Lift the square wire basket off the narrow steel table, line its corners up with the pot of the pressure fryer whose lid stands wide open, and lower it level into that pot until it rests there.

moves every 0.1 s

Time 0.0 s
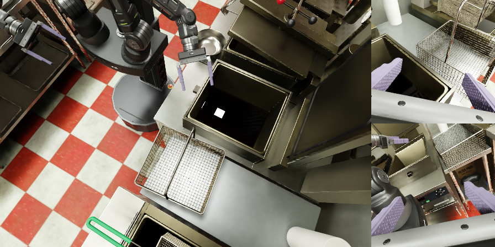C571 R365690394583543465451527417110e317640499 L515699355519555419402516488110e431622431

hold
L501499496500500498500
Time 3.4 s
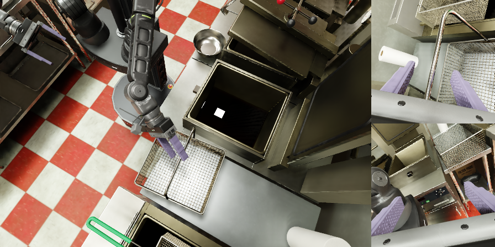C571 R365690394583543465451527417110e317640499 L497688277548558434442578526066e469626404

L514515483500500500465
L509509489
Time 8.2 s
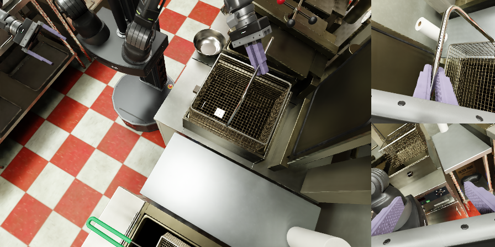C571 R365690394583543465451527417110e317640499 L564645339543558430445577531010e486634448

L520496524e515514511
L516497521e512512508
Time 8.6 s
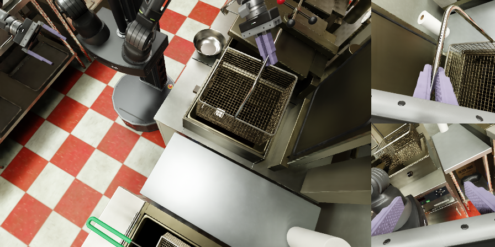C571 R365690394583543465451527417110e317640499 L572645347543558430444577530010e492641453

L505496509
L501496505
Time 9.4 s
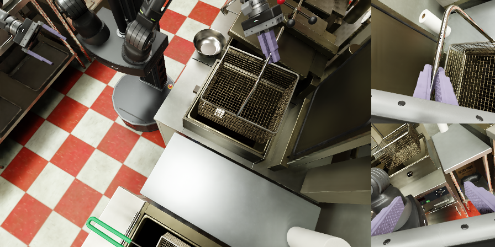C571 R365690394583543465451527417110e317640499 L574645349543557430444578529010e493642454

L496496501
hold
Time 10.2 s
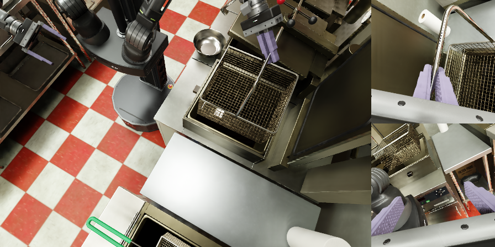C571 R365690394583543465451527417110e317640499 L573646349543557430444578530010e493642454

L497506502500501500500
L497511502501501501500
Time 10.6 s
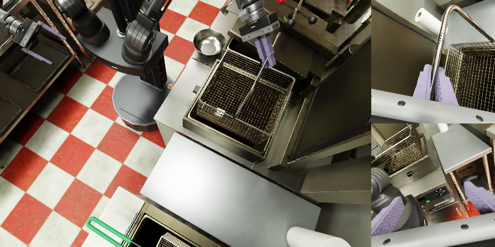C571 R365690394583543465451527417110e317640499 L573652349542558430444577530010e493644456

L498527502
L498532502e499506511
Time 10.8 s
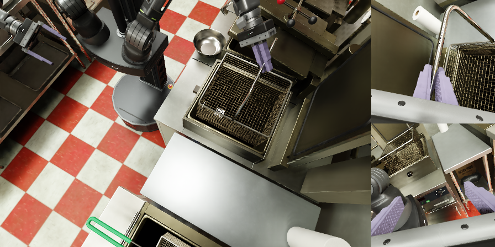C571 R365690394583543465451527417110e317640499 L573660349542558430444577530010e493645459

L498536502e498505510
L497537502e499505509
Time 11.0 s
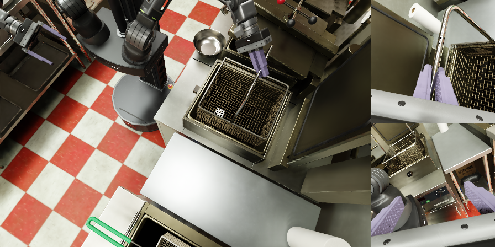C571 R365690394583543465451527417110e317640499 L573669349542558430444577530010e493647461

L497537501e500505507
L497537501e500505505
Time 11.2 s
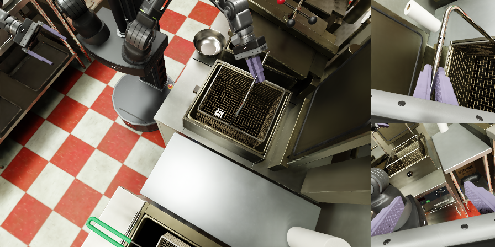C571 R365690394583543465451527417110e317640499 L573679349542558430444577530010e493648463

L498538502e501505504
L498537502e502504503
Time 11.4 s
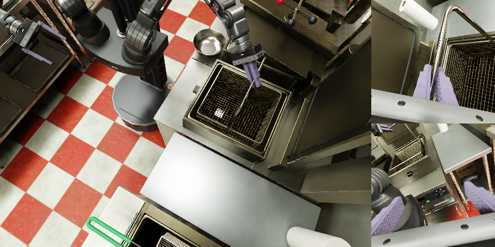C571 R365690394583543465451527417110e317640499 L573686349542558430444577530010e493649464

L498537501e503502501
L498537501e503502499
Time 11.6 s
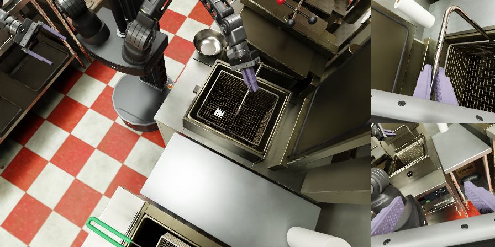C571 R365690394583543465451527417110e317640499 L573695349542558430444577530010e494650464

L498538501e504502497
L498538501e504500495
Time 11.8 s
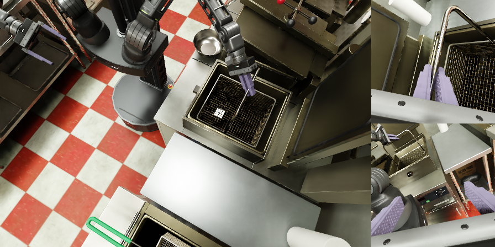C571 R365690394583543465451527417110e317640499 L573706349542558430444577530010e495651464

L498537502e505499493
L497537502e506498490
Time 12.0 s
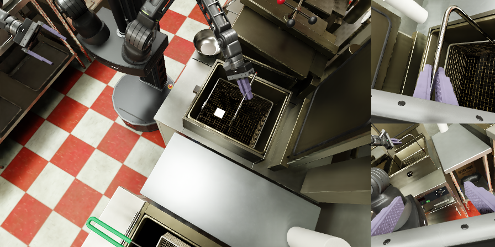C571 R365690394583543465451527417110e317640499 L573715349542558430444577530010e497651463

L497537502
L498537501
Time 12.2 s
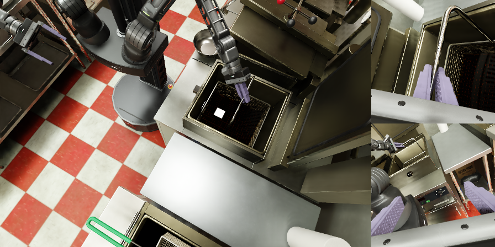C571 R365690394583543465451527417110e317640499 L573725349542558430444577530010e498651460

L498537501
L498537501
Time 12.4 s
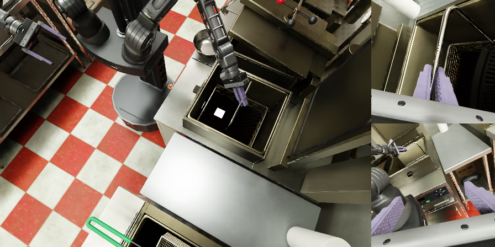C571 R365690394583543465451527417110e317640499 L573731349541558430444577530010e501651456

L499533502
L499527502e509500479
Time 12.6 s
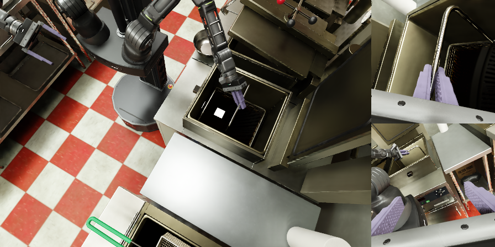C571 R365690394583543465451527417110e317640499 L573740349541557429444577530010e503650451

L498519502e507501484
L498512501e505501489
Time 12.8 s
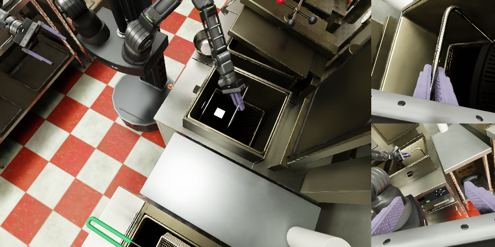C571 R365690394583543465451527417110e317640500 L573745349542558430444577530010e505651447

L498507501e504502493
L498504501e503503497
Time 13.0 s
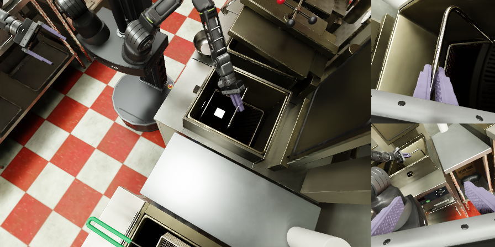C571 R365690394583543465451527417110e317640500 L573748349542558430444577530010e506651446

L498501501
L498499501
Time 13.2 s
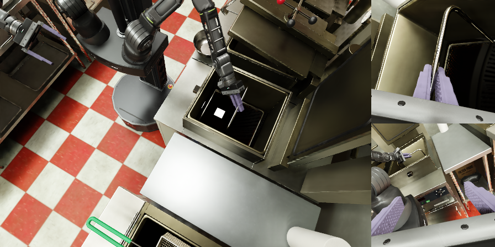C571 R365690394583543465451527417110e317640499 L573749349542558430444577530010e506651445

L498499501
hold
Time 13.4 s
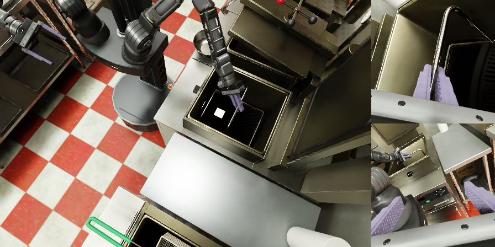C571 R365690394583543465451527417110e317640499 L573749349542558430444577530010e507651445

hold
L499497501
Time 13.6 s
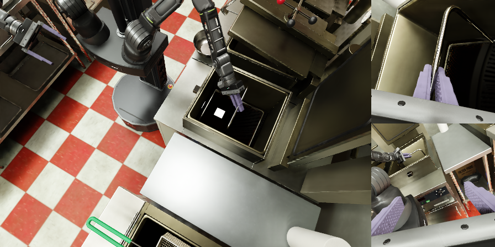C571 R365690394583543465451527417110e317640499 L573749349542558430444577530010e507651445

hold
hold
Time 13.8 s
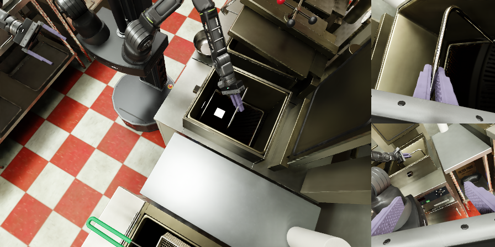C571 R365690394583543465451527417110e317640499 L573749349542558430444577530010e507651446

hold
hold
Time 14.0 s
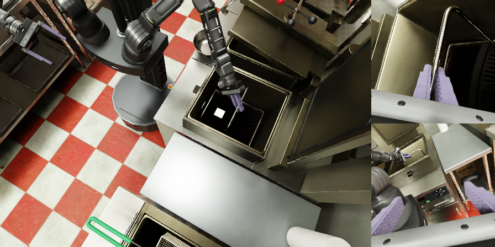C571 R365690394583543465451527417110e317640499 L573749349542558430444577530010e507651446

hold
hold
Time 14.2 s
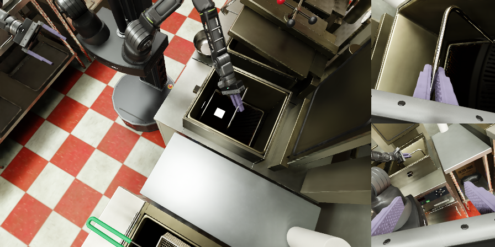C571 R365690394583543465451527417110e317640499 L573749349542558430444577530010e507651445

hold
hold
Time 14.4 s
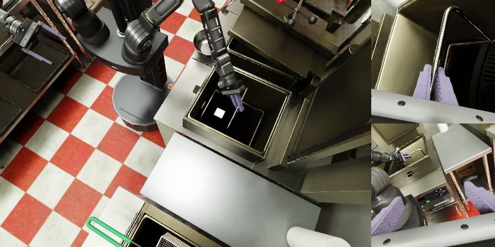C571 R365690394583543465451527417110e317640499 L573749349542558430444577530010e507651445

L499499501500500500515
L499499501500500500512
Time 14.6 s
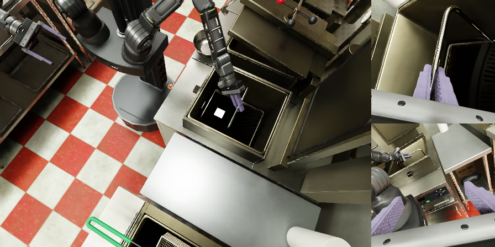C571 R365690394583543465451527417110e317640499 L573749349542558430444577530010e507652445

hold
hold
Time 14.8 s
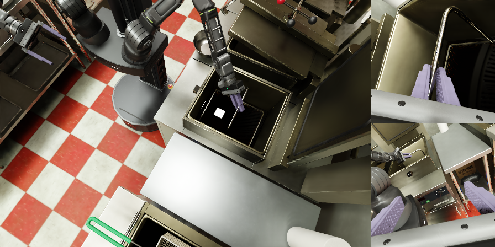C571 R365690394583543465451527417110e317640499 L573748349542558430444577530018e507652446

hold
hold
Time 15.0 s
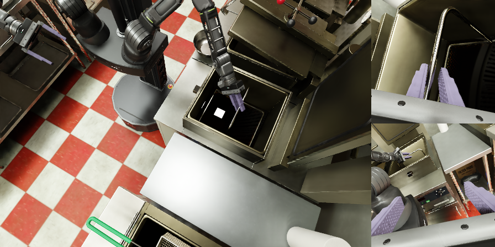C571 R365690394583543465451527417110e317640499 L573748349542558430444577530022e507652446

L498498502500500500540
L495494506500500500540
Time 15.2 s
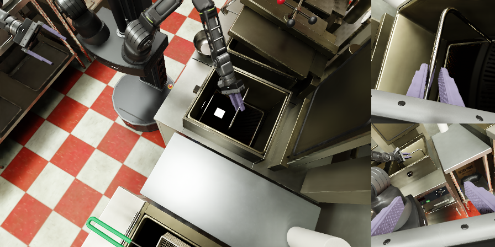C571 R365690394583543465451527417110e317640499 L573748350542558430444577530022e506651446

L491486512500500500540
L487475519500500500540
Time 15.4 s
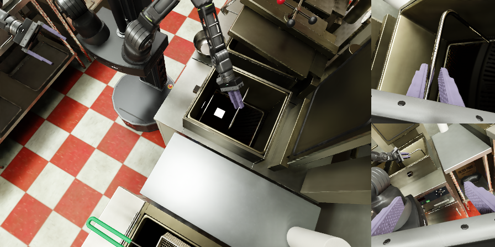C571 R365690394583543465451527417110e317640499 L571744353542558430444577530026e504650449

L484465522500500500540
L486457522500501500540
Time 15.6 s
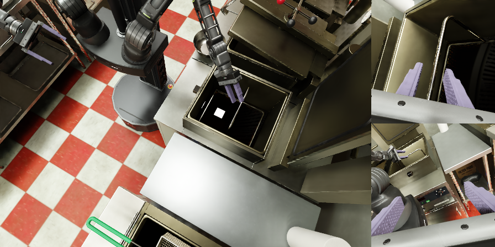C571 R365690394583543465451527417110e317640499 L568739357542558430444577530040e497648457

L488452520500501500537e471523559
L491449519e472520545
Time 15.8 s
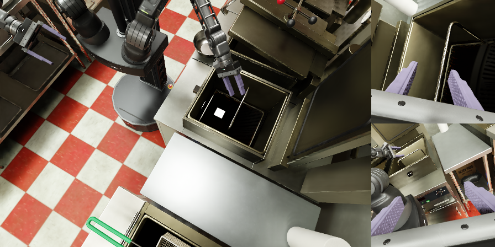C571 R365690394583543465451527417110e317640499 L565725363542558430444577531062e491652470

L489450515e475518535
L490453514e479516527
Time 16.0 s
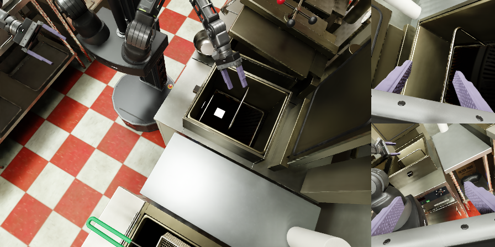C571 R365690394583543465451527417110e317640499 L563717365542558430444577531076e485656477

L492460512
L495472508
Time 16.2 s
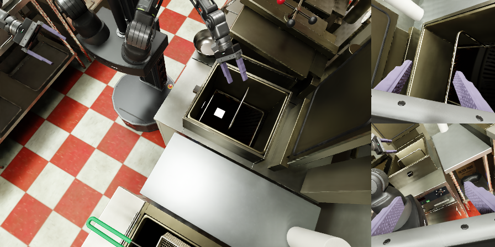C571 R365690394583543465451527417110e317640499 L561707369542558430444577531077e481658481

L497484504
L499493501
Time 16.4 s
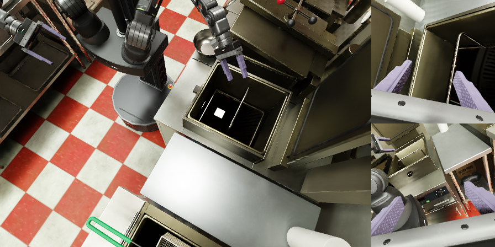C571 R365690394583543465451527417110e317640499 L561704370542558430444577531077e480659483

hold
hold
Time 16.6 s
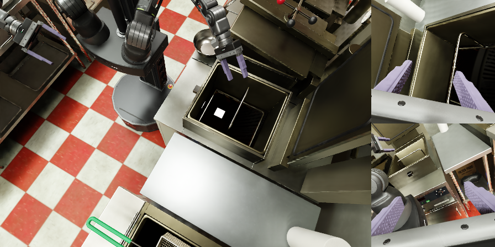C571 R365690394583543465451527417110e317640499 L561704369541558430444577531077e480659483

hold
hold
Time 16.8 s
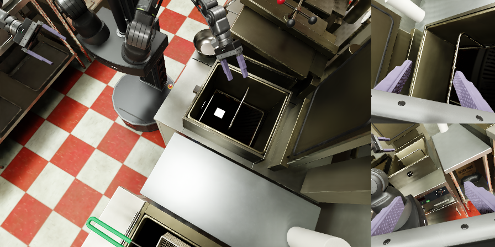C571 R365690394583543465451527417110e317640499 L561704369541558430444577531077e480659483

hold
L501501498
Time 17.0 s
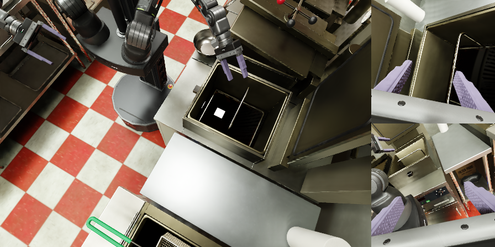C571 R365690394583543465451527417110e317640499 L561704369541558430444577531077e480659483

hold
L500500499500500499500
